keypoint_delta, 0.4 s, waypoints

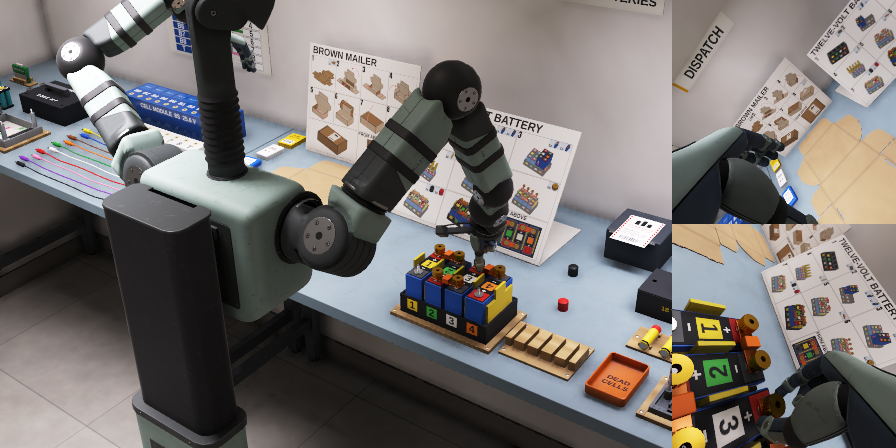R 229 968 1509, 0 100 0, 15 0 99, 13, tips 12 21 105, 13 58 106, 5 36 62, -8 34 55. L -256 687 1867, 0 100 0, -63 0 -78, 81, tips 13 10 103, 18 -89 104, 3 -89 105, -11 -90 102. Base. Camera 1087, -3 50 87, 100 6 0

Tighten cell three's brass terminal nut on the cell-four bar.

R500500500502500513498500487t502520495i503480495m500500497r500500497 L500500500501500500501500500 B500500499
